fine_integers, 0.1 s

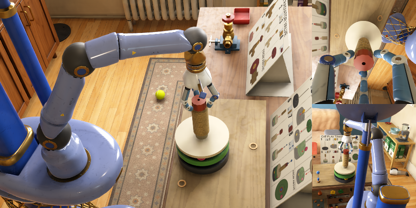R 470 222 292, -1 0 -100, -100 5 1, 53, tips 0 -35 147, 30 17 147, -30 17 146. Base. Camera 796 -711 1311, -32 62 -71, 93 33 -13
46992,22175,29199,21585,-22717,-32,5349,0,-3459,14697,3017,1727,14657,-3034,1723,14636,0,0,0

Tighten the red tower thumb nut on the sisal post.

46957,22136,29189,24836,-19118,-12,4383,0,-2827,14697,2606,1522,14657,-2637,1524,14636,2,5,0
